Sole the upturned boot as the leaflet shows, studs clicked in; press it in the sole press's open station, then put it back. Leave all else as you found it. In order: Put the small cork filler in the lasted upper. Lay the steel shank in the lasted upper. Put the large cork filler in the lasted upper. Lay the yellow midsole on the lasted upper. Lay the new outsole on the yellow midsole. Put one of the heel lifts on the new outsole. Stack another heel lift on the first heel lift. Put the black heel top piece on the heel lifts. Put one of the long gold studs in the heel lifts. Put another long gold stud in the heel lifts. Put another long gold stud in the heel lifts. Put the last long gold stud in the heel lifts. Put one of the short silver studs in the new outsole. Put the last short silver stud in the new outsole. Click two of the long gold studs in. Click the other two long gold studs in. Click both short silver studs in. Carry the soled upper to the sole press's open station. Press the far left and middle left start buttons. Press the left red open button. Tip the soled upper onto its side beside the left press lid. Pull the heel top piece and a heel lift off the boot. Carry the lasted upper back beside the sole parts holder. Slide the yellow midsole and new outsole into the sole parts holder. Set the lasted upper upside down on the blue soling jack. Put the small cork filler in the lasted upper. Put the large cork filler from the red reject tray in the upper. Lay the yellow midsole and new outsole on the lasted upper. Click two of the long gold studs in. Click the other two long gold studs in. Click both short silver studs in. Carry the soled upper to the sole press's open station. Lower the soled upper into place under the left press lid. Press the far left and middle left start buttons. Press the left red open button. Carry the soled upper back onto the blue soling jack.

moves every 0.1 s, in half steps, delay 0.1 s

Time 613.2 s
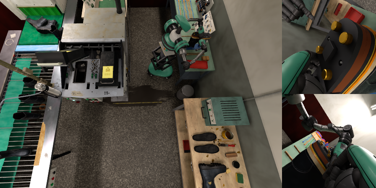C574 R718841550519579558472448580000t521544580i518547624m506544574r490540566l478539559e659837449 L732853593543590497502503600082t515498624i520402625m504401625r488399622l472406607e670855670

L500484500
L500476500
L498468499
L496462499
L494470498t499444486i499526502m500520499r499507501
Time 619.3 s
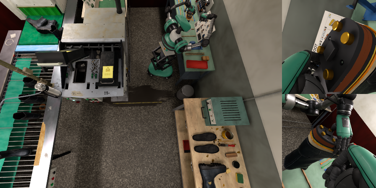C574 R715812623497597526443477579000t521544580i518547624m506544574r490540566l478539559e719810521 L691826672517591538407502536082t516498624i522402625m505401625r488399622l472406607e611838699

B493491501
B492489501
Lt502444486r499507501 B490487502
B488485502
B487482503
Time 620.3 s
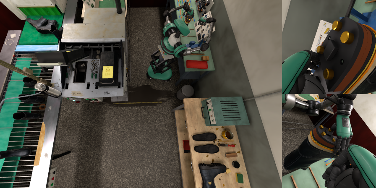C574 R708812605497597526441477578000t521544580i518547624m506544574r490540566l478539559e715810504 L683826653516591538406502535082t517498624i521402625m505401625r488399622l472406607e604838681

B477470504
B476468504
B474466505
B473464505
B472462505
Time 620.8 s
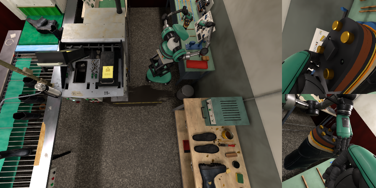C574 R702812587496597526440477577000t521544580i518547624m506544574r490540566l478539559e710810487 L676826635516591538406502533082t517498624i521402625m505401625r488399622l472406607e597838661

B471460505
B470459506
B469458506
B467456506
B466454506
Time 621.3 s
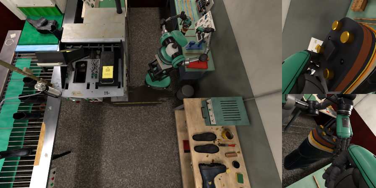C574 R694812564496597526439477576000t521544580i518547624m506544574r490540566l478539559e705810464 L667826611515591539405502531082t517498624i521402625m505401625r488399622l472406607e588838636

B465453506
B465452506
B464451507
B463450507
B462449507
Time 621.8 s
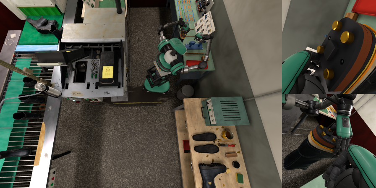C574 R686812536495597526437477574000t521544580i518547624m506544574r490540566l478539559e699810437 L658826582514591539404502529082t517498624i521402625m505401625r488399622l472406607e578838607

B462448507
B461447508
B460447507
B460446507
B460445507
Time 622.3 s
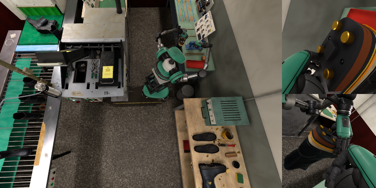C574 R678812505495597525435477572000t521544580i518547624m506544574r490540566l478539559e693810407 L648826551513591539404502527082t517498624i521402625m505401625r488399622l472406607e568838574

B460445508
B459445508
B459445508
B459444507
Lt499444486i500530501m499518499r500507501 B460445507
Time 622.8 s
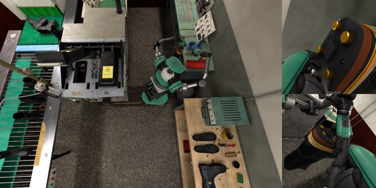C574 R669812473494597525433477571000t521544580i518547624m506544574r490540566l478539559e687810375 L639826518512591540403502524082t517498624i521402625m505401625r488399622l472406607e558838538

B460445508
B459445508
B459445507
B460445507
B461446507
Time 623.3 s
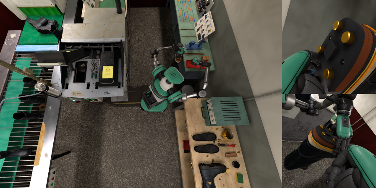C574 R662812441493597525431477569000t521544580i518547624m506544574r490540566l478539559e683810343 L631826485511591540402502522082t517498624i522402625m505401625r488399622l472406607e549838503

B461447508
B461448507
B462448507
B462449507
B463450507
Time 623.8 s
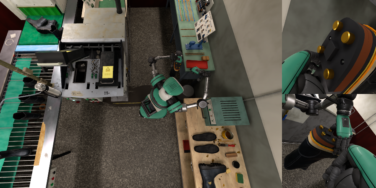C574 R656812409493597525429477567000t521544580i518547624m506544574r490540566l478539559e679810312 L624826453510591540402502519082t517498624i522402625m505401625r488399622l472406607e542838468

B464451507
B465452506
B466454506
B466455506
B468456506
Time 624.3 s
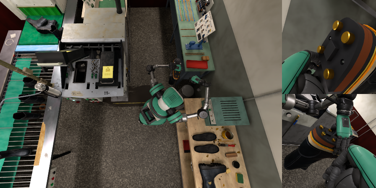C574 R652812381492597525428477565000t521544580i518547624m506544574r490540566l478539559e677810284 L618825423509591541401502517082t517498624i522402625m505401625r488399622l472406607e535838437

B469457506
B470459506
B471461506
B472463505
B474465505
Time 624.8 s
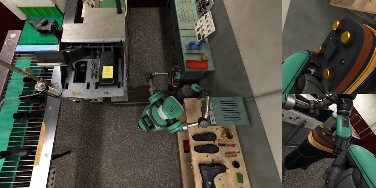C574 R648811356491597525426477564000t521544580i518547624m506544574r490540566l478539559e675810259 L614825398508591541401502515082t517498624i522402625m505401625r488399622l472406607e531838409

B475467504
B476468504
B477470504
B479472504
B481474504
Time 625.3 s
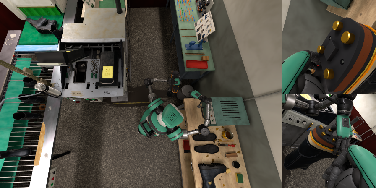C574 R646812337491597525425477563000t521544580i518547624m506544574r490540566l478539559e674810240 L610825378507591541401502513082t517498624i522402625m505401625r488399622l472406607e527838387

B483476503
B484478503
B486481502
B487483503
B489485502
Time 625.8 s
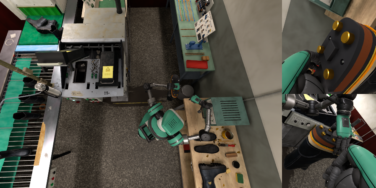C574 R644811323491597524425477562000t521544580i518547624m506544574r490540566l478539559e674810226 L609825364507591541401502512082t517498624i522402625m505401625r488399622l472406607e525838372

B490487502
B492490501
B494492501
B496494501
hold
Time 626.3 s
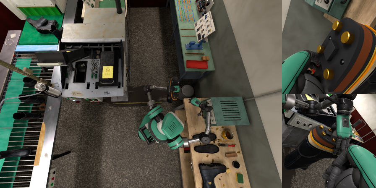C574 R643811317491597524424477561000t521544580i518547624m506544574r490540566l478539559e674810219 L607825357507591541401502512082t517498624i522402625m505401625r488399622l472406607e524838364

hold
hold
hold
hold
hold
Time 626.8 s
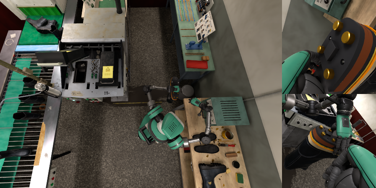C574 R643812317491597524424477561000t521544580i518547624m506544574r490540566l478539559e674810218 L607826357507591541401502511082t517498624i522402625m505401625r488399622l472406607e524838363

Lt501444486i498530501
hold
hold
hold
hold
hold
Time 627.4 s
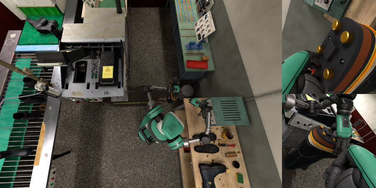C574 R643812317491597524424477561000t521544580i518547624m506544574r490540566l478539559e674810218 L607826357507591541401502511082t517498624i521402625m504401625r488399622l472406607e524838363

L496490490500510500500
L491490486501520498500
L488490482501526498500
L486490481501528498500
L486490481500530500500
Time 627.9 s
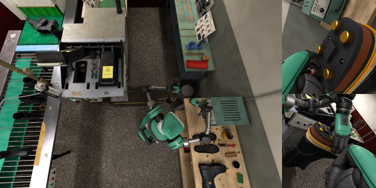C574 R643812317491597524424477561000t521544580i518547624m506544574r490540566l478539559e674810218 L606826355512591540403502525082t517498624i521402625m504401625r488400622l472406607e520838362

L486490481500530500500
L486490481501530498500t499444486
L488492482501530498500
L486492481501530498500
L486492481500530500500
